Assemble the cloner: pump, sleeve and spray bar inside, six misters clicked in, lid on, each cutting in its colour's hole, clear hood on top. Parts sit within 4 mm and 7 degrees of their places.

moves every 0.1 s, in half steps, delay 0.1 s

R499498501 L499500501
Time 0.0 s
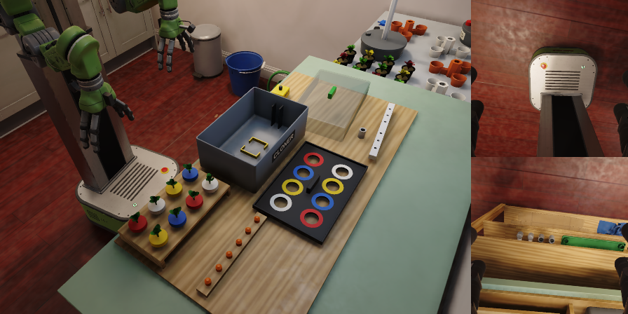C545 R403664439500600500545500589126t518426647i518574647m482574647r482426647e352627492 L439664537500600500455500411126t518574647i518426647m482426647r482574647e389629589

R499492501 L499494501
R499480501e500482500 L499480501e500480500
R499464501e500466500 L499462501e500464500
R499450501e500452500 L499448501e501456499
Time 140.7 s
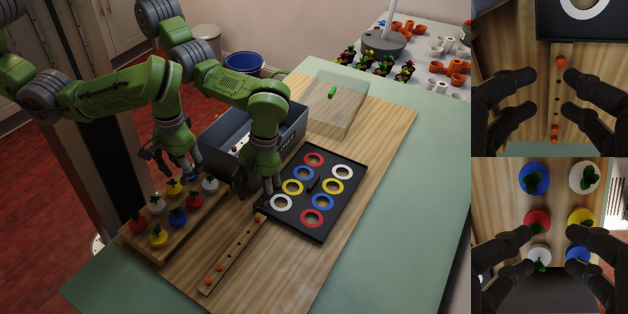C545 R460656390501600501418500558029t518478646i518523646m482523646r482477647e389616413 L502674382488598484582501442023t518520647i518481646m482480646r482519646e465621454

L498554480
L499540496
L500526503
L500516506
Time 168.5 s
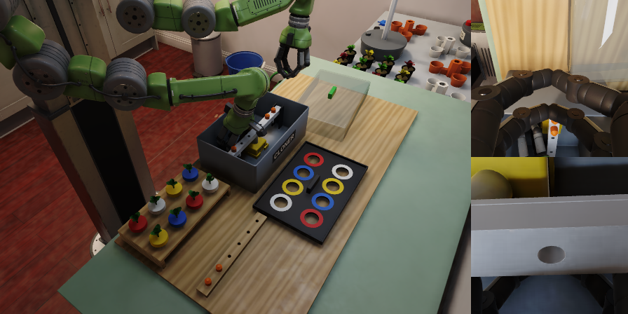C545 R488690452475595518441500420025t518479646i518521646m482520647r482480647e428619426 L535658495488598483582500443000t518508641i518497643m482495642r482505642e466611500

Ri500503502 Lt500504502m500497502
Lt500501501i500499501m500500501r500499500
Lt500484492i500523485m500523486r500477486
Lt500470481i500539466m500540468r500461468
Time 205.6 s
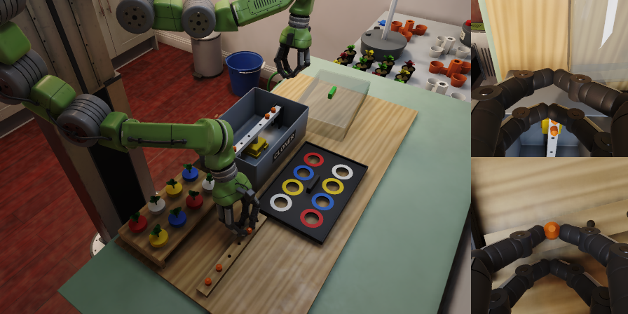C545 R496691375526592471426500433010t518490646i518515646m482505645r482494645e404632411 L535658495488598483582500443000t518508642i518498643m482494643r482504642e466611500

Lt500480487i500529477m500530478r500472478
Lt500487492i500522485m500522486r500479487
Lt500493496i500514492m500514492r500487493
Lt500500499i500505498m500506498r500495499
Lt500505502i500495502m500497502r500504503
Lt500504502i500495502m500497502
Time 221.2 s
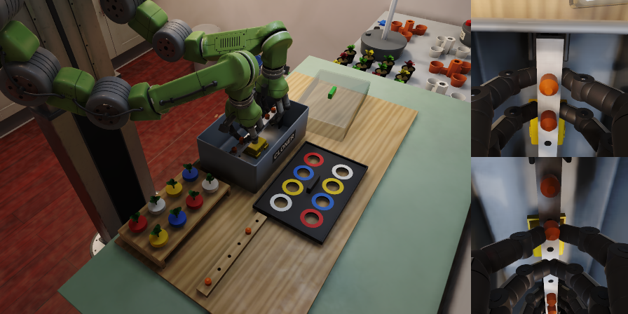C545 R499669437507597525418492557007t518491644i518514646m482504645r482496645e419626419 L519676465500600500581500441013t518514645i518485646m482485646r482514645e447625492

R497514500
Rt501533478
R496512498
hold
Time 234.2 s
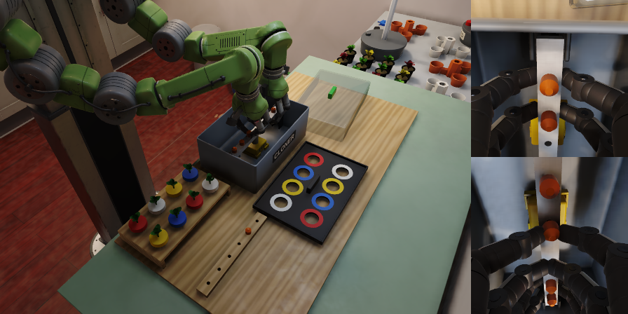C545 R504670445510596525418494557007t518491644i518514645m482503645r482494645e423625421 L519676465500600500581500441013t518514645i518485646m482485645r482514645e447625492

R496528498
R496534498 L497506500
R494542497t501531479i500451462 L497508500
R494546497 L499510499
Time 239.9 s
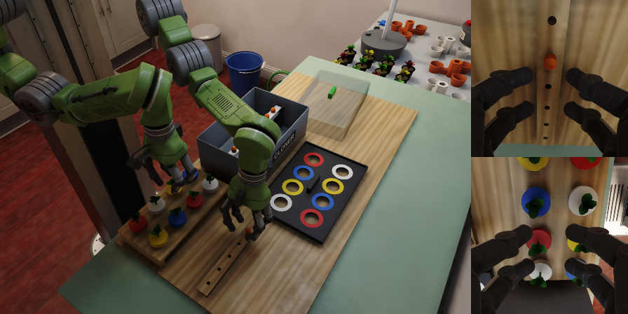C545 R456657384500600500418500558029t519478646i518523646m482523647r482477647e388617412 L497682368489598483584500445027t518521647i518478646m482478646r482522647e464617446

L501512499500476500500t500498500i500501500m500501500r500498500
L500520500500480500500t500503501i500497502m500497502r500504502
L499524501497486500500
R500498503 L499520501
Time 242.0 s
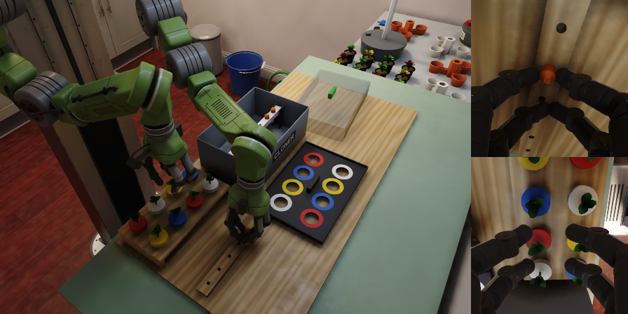C545 R456656384500600500418500558029t519478646i518523646m482523647r482477647e388617412 L497688368491598481591500459012t518512646i518484647m482494646r482506646e464619446

L501456510t500496499r500496498
L502434528
L506424558500504500500
R505500514 L509422582500506500500
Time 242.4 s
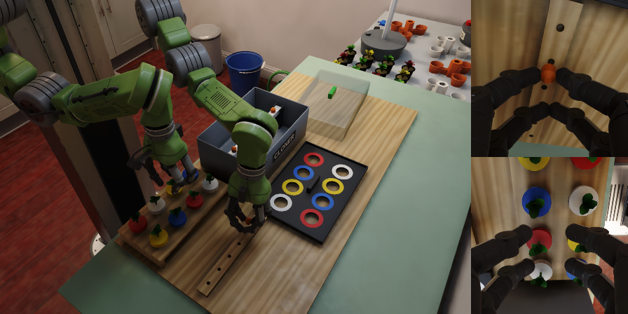C545 R456657384500600500418500558029t519478646i518523646m482523647r482477647e388617412 L498679371492598481591500459011t518512646i518485647m482494645r482506645e463620449

R522502534 L511422589500506500500
R541504555 L511426589501506501500
R558506569e538500502 L512428591501506501500e501492524
R565508576 L513442595501508501500
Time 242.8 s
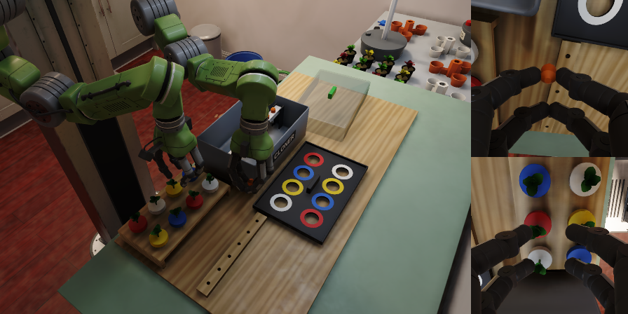C545 R460657390500600500418500558029t519478646i518523646m482523647r482477647e390618413 L499665387491598480590499456011t518512646i518485647m482494645r482506645e461622460

R566508581 L513466604501508501500
R563508581 L513492612503508500500
R562506582 L513508615503508500500
R562508582 L513516615501508501500e476498562
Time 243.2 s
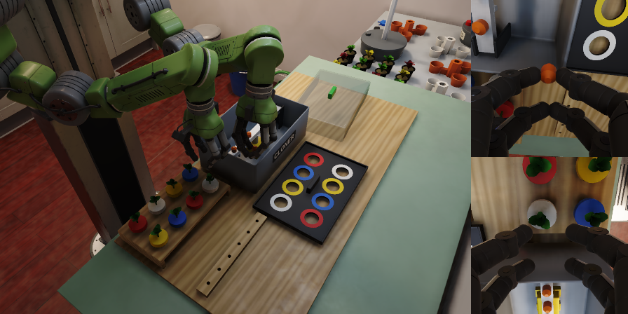C545 R476659408499600499418500558029t519478646i518523646m482523647r482477647e401619414 L503657411491598481587499451011t518512646i518485647m482494645r482506645e458623472

R563512581 L514520614501508501500e475496557
R562522576 L514520614503508500500e472494552
R556538571 L513522615503508500500
R541552552 L512520605503508500500
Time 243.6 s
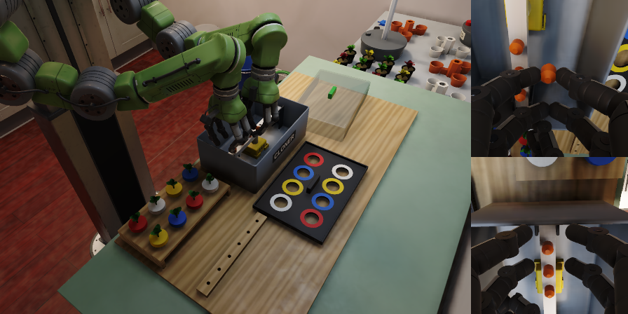C545 R489663425499600499418500558029t519478646i518523646m482523647r482477647e413619419 L506661435489598481584499446011t518512646i518485647m482494645r482506645e452623485

R521562527 L509522591503506500500
R505554509 L506520561503504500500
R499532499 L499514528
R497512497 L497508506
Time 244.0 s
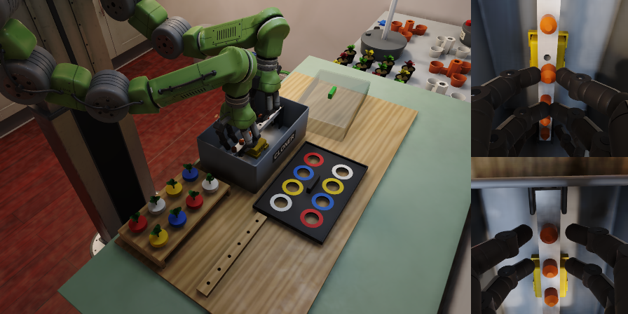C545 R493675430499600499418500558029t519478646i518523646m482523647r482477647e418623422 L508665451488598482582500443011t518512646i518485647m482494645r482506645e447623492

R497504497
Lt500495498i500506498
hold
hold
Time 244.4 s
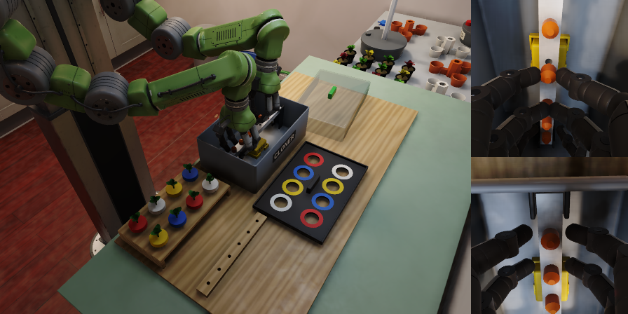C545 R493676430500600500418500558029t519478646i518523646m482523647r482477647e418624421 L508666451488598483582500443011t518512646i518485647m482494645r482506645e447623492

hold
hold
R496498498 L496498498
L494498497
hold
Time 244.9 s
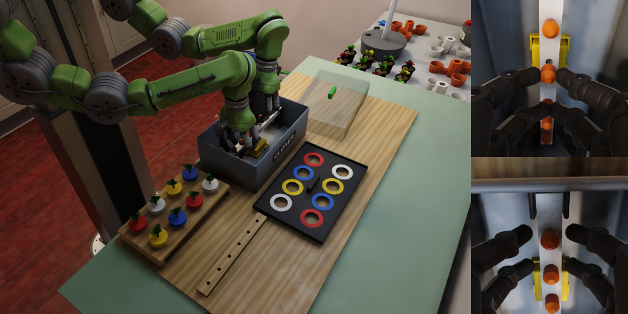C545 R493676430500600500418500558029t519478646i518523646m482523647r482477647e417625421 L508666451488598483582500443011t518512646i518485647m482494645r482506645e447623492

hold
hold
R497500500t500504500i500495500m500495500r500506500 L497504500t500486494i500519492m500517492r500483492
R496500501 L497508500500500503500t500474485i500537478m500533478r500467478
R497502500t500504501i500495500m500495500r500506500 L497506497t500467477i500546466m500542465r500458466
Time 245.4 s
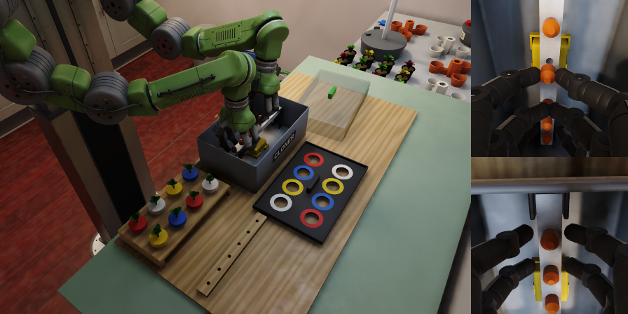C545 R493676430500600500418500558025t519480646i518520647m482520647r482480647e417625421 L508667451488598483582500443010t518511646i518485647m482495645r482505645e447623492

R499502499t500504501i500495500m500495500r500506500 L497504497t500467477i500547465r500458465
Rt500505500i500495500m500495500r500506500 Lt500467477i500548464m500542464r500458464
Rt500506500i500499500m500499500r500501500 Li500549462m500543462r500458463
Rt500515493i500479490m500478490r500522489 Li500549461r500457462
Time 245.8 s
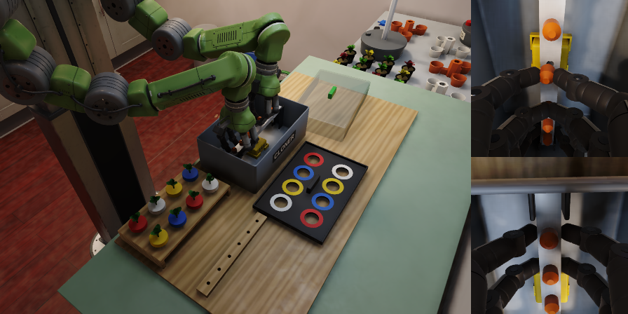C545 R493676430500600500418500558018t519484647i518517647m482517648r482484648e417625421 L508668450487598483582501443008t518509645i518485646m482495645r482504644e447624491

Rt500528484i500459475m500459474r500541474 Lt500466476i500550460m500544460r500456461
Rt500537474i500448458m500448458r500551458
Ri500449459m500449459r500550459
Rt500535476r500549460
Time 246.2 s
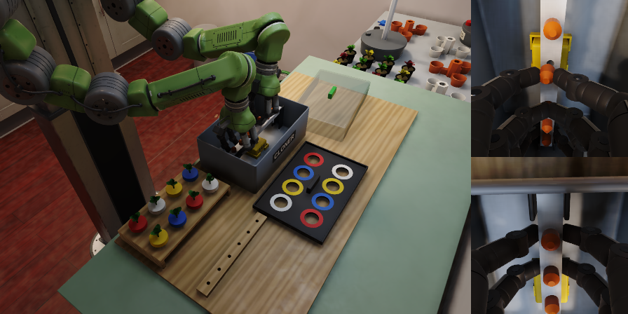C545 R493676430500600500418500558013t519487646i518516646m482516646r482487646e417625421 L508668450487598483582501443008t518509645i518485646m482495645r482504644e447624492

L500498500503500503500
L501498499503500506500
L500500497503500506500
L499504499
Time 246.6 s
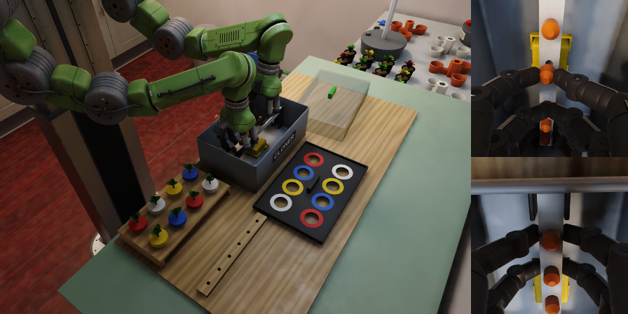C545 R493676430500600500418500558013t519487646i518516646m482516646r482487646e417625421 L508668450484597484582504443008t518509645i518485646m482495645r482504644e449623491

L497506500
L497508500
L497508500
R497500500 L497510500
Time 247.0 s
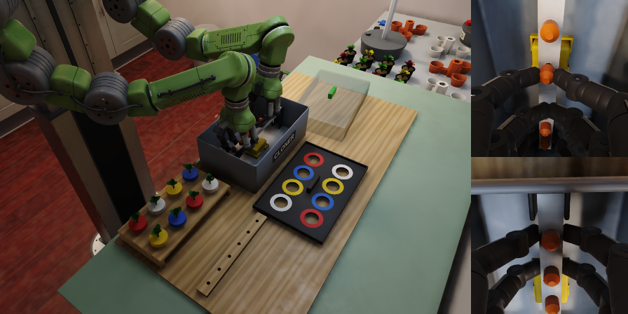C545 R493676430500600500418500558013t519487646i518516646m482516646r482487646e417625421 L508669450483597485582505443008t518509645i518485646m482495645r482504644e450623490

R497502500 L497512500
L497514500
hold
hold
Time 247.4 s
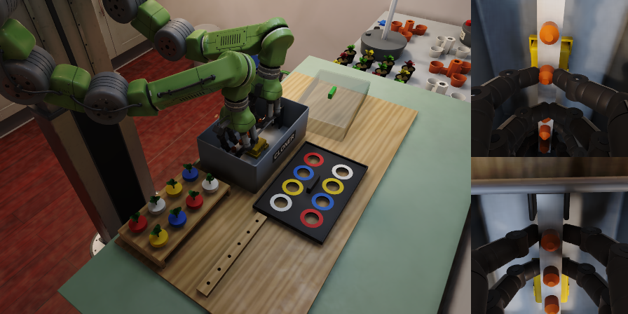C545 R493676430500600500418500558013t519487646i518516646m482515646r482486646e418625421 L508670450484598485582505443008t518508644i518485646m482495645r482504644e450624490

hold
R499504499 L497514500
L497520500
R497506500 L497526500
R497508500 L496534501
R499510499 L497536500
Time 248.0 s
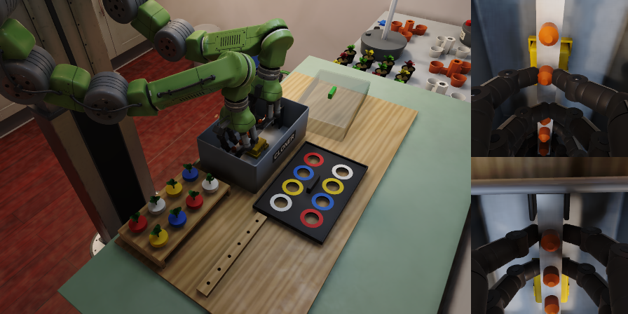C545 R493676430500600500418500558013t519487646i518516646m482515646r482486646e418625421 L508671450484598485582505443007t518508644i518485646m482495645r482504644e450624490

R499512499 L496540501
Rt499534477i500450461r500549461 L496542501
L494538503
R499508499 L494522503
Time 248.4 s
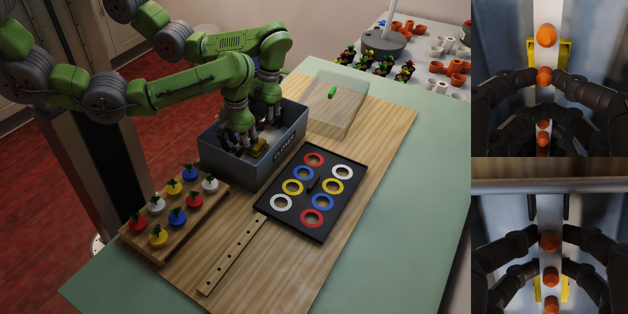C545 R493676430501600499418501558013t519487645i518516645m482515646r482486646e418625421 L509672450485598486582504443008t518507643i518483645m482495645r482504644e450625490

R499502499 L494508503
R500500500 L497500503
R497498500 L497494503
L494494503
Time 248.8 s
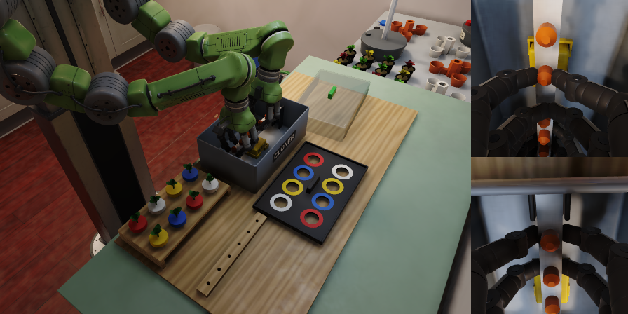C545 R493676430500600500418500558013t518487645i518516646m482516646r482487646e418625421 L509672450484598486582505443007t518507643i518484645m482495645r482504644e450624490

hold
R497498500 L496496501
hold
Rt500527485i500459474m500458473r500540474 Lt500474484i500541474m500537472r500464473
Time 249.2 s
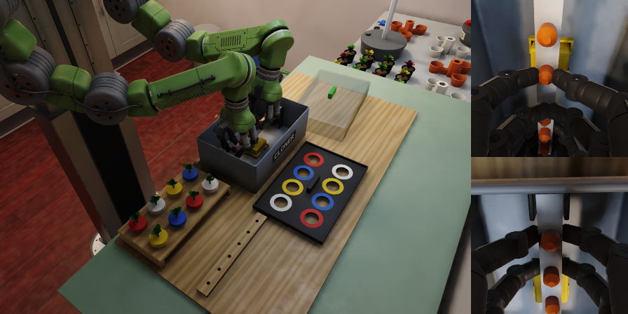C545 R493676430500600500418500558013t518487645i518516646m482516646r482486646e417625421 L508671450484597485582505443008t518508644i518485645m482495645r482504644e449624490

R497498500t500510496i500484494m500484494r500516494 Lt500490496i500516494m500514493r500486493
R494496500t500499500i500500501m500500501r500500501 L496496501t500501500i500500501m500500501r500500501
Rt500499500i500501500m500501500r500499500 Li500499500m500499500r500501500
Rt500499499i500501499m500501499r500499499 L496492501t500501499i500499499m500499499r500501499
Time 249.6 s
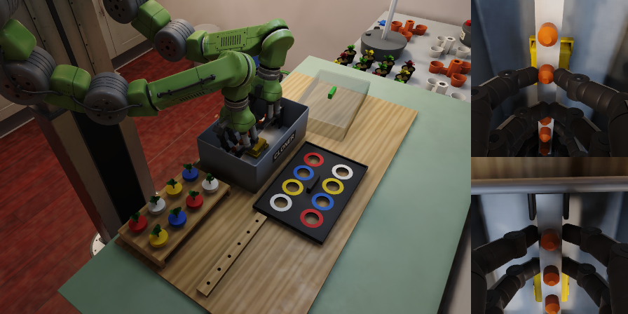C545 R493676430500600500418500558017t518484646i518517647m482517647r482484647e417625421 L508671450483597485582505443012t518510645i518483647m482493646r482506646e449624491

R497500500t500499499i500501499m500501499r500499499 L499472496t500501499i500499499m500499499r500501499
R497494500t500495500i500505500m500505500r500494500 L507452487501500499500t500505500i500495500m500494500r500506500
R496468496t500488501i500511500m500511500r500487500 L528448462504500496500t500507501m500490501r500511501
R493444490500504500500t500490501i500509500m500509500r500490500 L547458436507500493500i500497500m500490501r500510501
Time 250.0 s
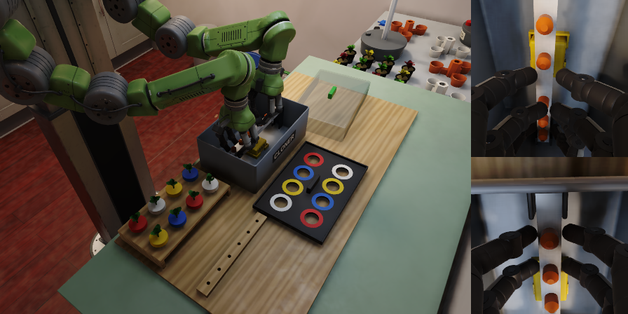C545 R493675430500600500418500558025t518480646i518521646m482521647r482480647e417625421 L510664449484598485582505443019t518514645i518480646m482490645r482510645e450621490

R487434466500518500500i500505500m500505500e503486497 L557470421507500490500t500504501i500501500m500493501r500507501e565468446
R477440441500532500500 L561482417507500490500t500502501
R471456429500538500500 L560498418507500490500
R468468426501540501500 L558516419507500490500m500499500r500502500
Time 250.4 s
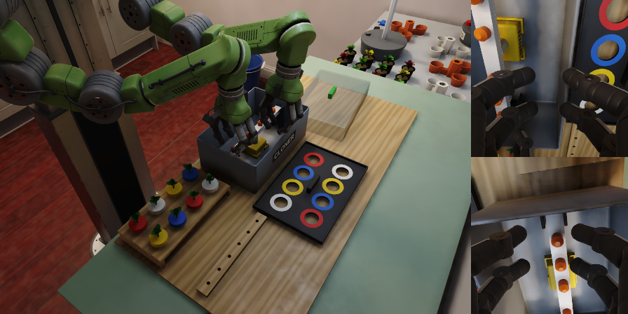C545 R490662422501600500428501570040t518472646i518528646m482528647r482472647e416622419 L522659433489599491582504443024t518519646i518479646m482481646r482518646e463615480

R466480424501540501500 L554538426506500489500m500499500
R468484426499540501500 L553556430504500490500
R469486427499540501500 L548568435504500490500
R469486427499540501500 L545568440504500490500
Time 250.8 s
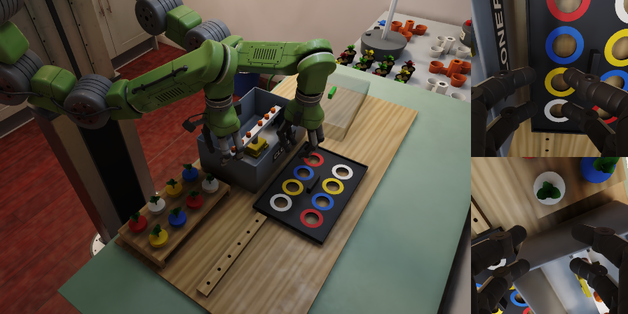C545 R484658406500600500451500587040t518472646i518528646m482528647r482472647e411621414 L534668417494600497582503443024t518519646i518480646m482480646r482520646e475614467

R468488426499540501500 L539564449503500492500
R469488427500540500500 L531552457502500493500
R469488427500540500500 L518534472
R468488429499540501500 L507514487499500496500
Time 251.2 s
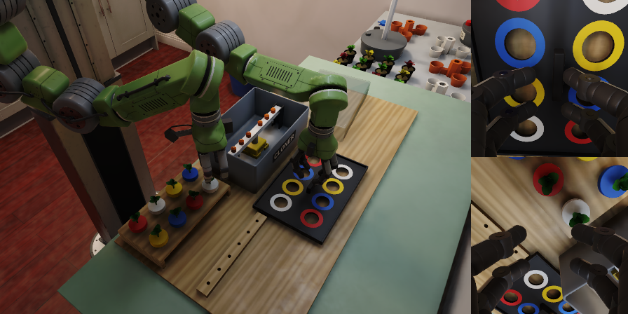C545 R479656392501600500475500597040t518472646i518528646m482528647r482472647e408620409 L542680408498600500582502442024t518519646i518480646m482480646r482520646e483611457

R468486429499540501500 L501504499
R468486429499540501500
R471488429500538500500
R471488426500538500500 L499500501
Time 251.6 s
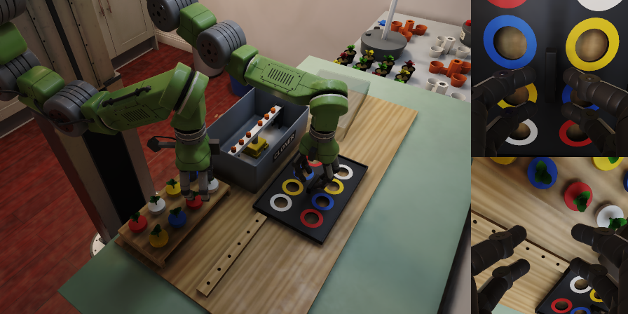C545 R471653375500600500508500600040t518472646i518528646m482528647r482472647e406619405 L543682406500600500582500442024t518519646i518480646m482480646r482520646e484610455

R471488426499540501500
R469486427499540501500
R469486427499540501500
R469486430499538499500
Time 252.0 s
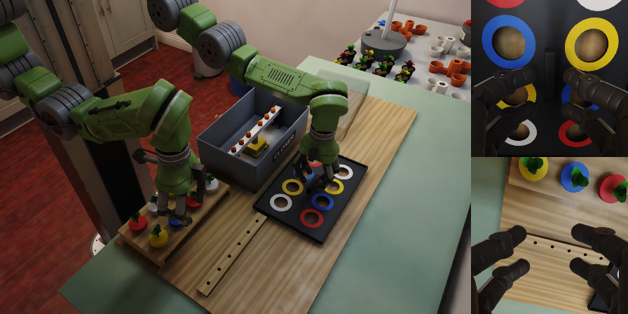C545 R466651361500600500532500595040t518472646i518528646m482528647r482472647e405616399 L543682406500600500582500442024t518519646i518480646m482480646r482520646e484610455

R473488437499534499500
R479490449499530501500
R487494469499518501500
R493496487499508501500
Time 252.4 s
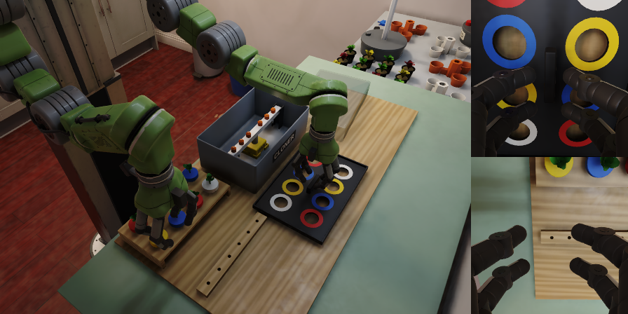C545 R461649346500600500557500582040t518472646i518528646m482528647r482472647e405614393 L543682406500600500582500442024t518519646i518480646m482480646r482520646e484610455

R496496498
hold
R497498503499500499500
hold
